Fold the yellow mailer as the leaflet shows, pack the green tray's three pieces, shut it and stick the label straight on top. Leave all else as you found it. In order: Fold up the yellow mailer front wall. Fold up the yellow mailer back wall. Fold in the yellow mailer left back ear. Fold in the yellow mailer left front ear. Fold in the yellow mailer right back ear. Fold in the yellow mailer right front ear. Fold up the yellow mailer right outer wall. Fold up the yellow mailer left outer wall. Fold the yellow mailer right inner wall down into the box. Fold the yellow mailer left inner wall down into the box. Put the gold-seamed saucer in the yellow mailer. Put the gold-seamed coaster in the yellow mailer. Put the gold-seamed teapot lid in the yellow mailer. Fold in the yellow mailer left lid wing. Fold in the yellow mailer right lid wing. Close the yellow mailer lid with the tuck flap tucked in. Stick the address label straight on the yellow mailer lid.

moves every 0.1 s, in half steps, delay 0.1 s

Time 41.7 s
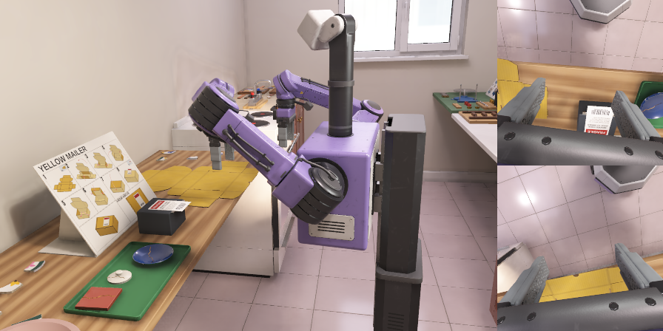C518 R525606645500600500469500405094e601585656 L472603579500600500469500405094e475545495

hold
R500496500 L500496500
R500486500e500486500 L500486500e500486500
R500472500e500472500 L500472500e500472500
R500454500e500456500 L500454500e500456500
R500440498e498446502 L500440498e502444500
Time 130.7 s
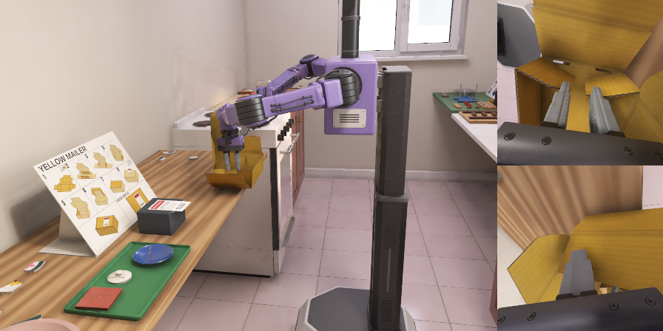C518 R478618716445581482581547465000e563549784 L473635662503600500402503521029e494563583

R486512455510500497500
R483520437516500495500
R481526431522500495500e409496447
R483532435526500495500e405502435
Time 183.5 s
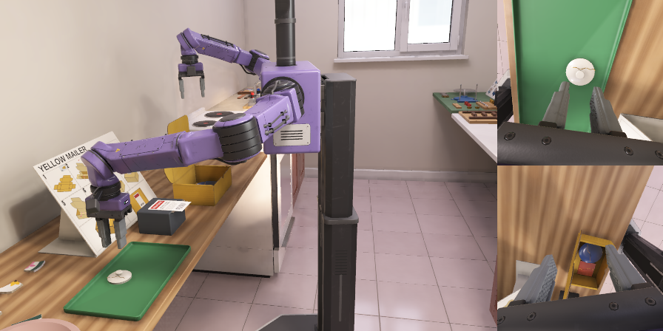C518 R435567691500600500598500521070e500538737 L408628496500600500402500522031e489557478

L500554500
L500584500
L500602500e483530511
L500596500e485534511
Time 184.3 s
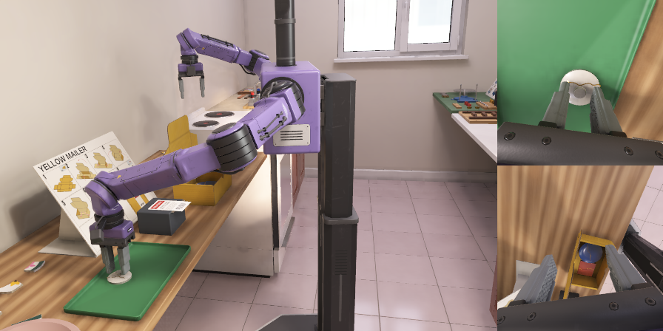C518 R435567691500600500598500521070e500538737 L408646496500600500402500522031e485563480

L500504500500500500477
hold
hold
L500500500
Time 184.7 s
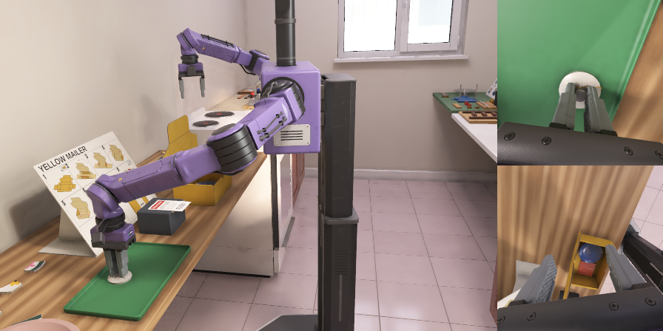C518 R435567691500600500598500521070e500538737 L408648496500600500402500521017e485564481

L500494500
L500468500
L500438500
L500414500
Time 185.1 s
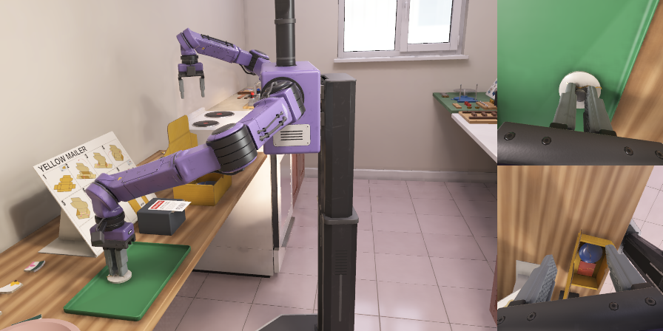C518 R435567691500600500598500521070e500539737 L408646496500600500402500522016e485563480

L500410500
L502432500500500500500
hold
L500484500
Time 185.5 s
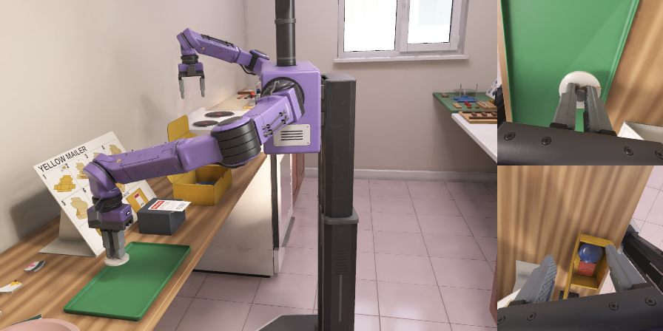C518 R435567691500600500598500521070e500538737 L408634496500600500402500522016e488559479

hold
hold
hold
L509486522
L518474545
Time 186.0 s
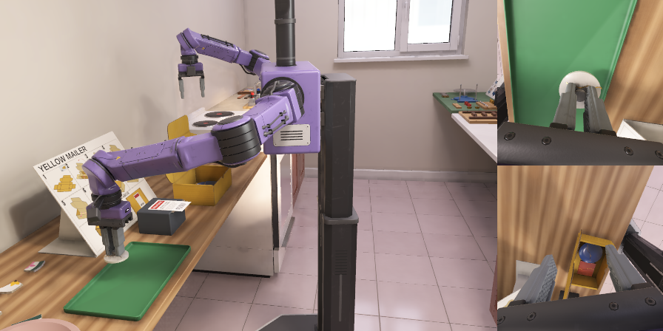C518 R435567691500600500598500521070e500538737 L408633496500600500402500522016e488559479

L528456578
L539444600
L544438620
L550442629e500494500
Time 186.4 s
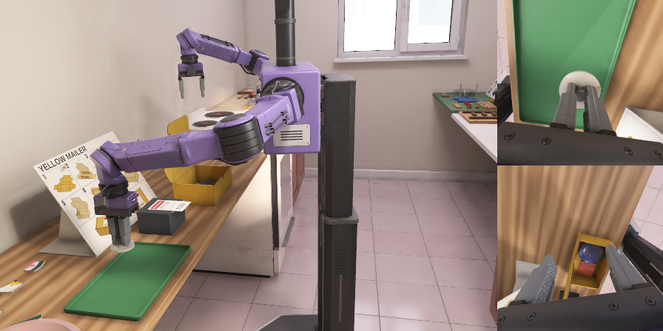C518 R435567691500600501598500521070e500538737 L411628504500600500402500521016e489557478

L551452635
L553462639
L555472643
L555480645
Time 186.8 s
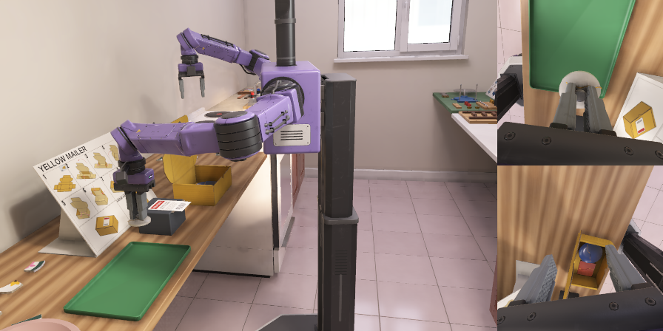C518 R435567691500600500598500521070e500538737 L419620524500600500402500521016e489556478

L555488645e447508527
L557494645
L555498645
L555500643
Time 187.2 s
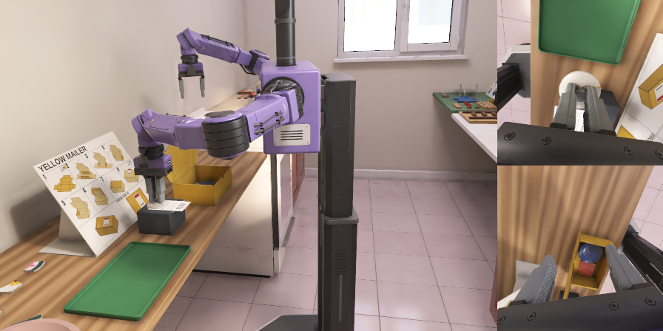C518 R435567691500600500598500521070e500538737 L427617545500600500402500521016e481557482

L555500643
L555498643e414502572
L557500645e412504584
L555500645e411504598
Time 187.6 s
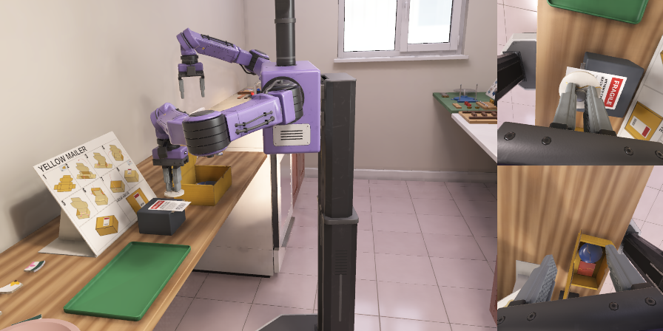C518 R435567691500600501598500521070e500538737 L435617567500600500402500521016e469557490

L549502647e412502610
L541504648e418506620
L530508650e425508632
L520512651e435510641
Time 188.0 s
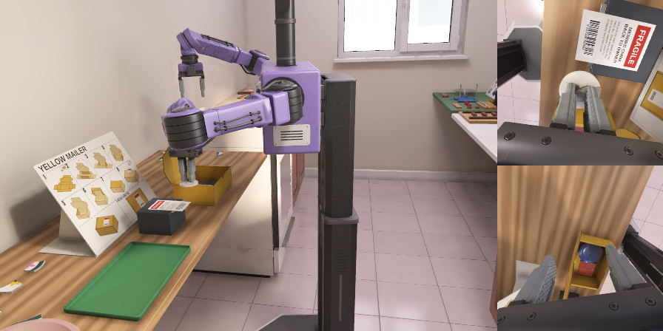C518 R435567691500600501598500521070e500538737 L443618591500600499402500521016e453557511

L508516653e447514645
L498520652e458514648
L495530646e473522643
L493544634e485528631
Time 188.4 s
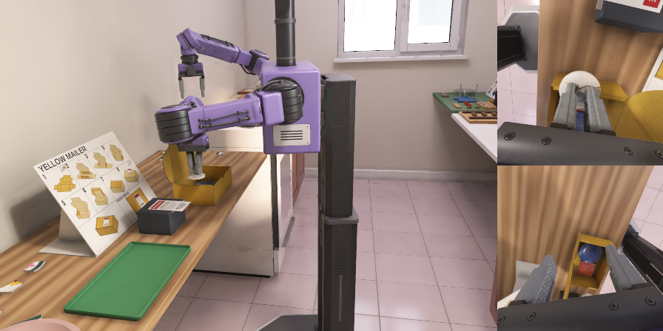C518 R435567691500600501598500521070e500538737 L445620611500600499402500521016e447559528

L495570596e499548594
L497594558e507558558
L501608522e513568527
L502610504e515566511
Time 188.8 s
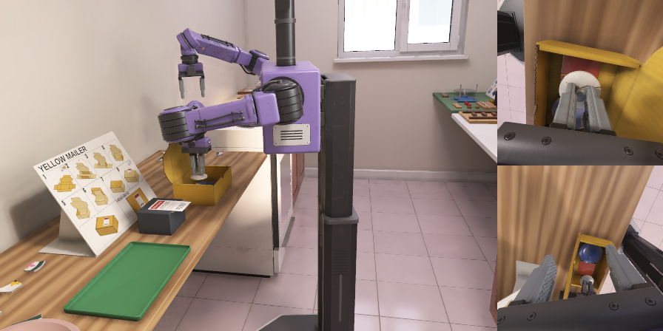C518 R435567691500600500598500521070e500538737 L444628628500600499402500521016e445564545

L502592498e514554505
L500568498500500500516e512540503
L500540500
hold
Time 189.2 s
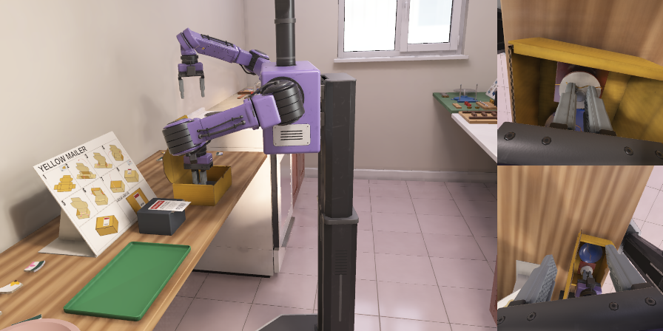C518 R435567691500600500598500521070e500538737 L445643629500600500402500521024e447573546

hold
L500504498
hold
hold
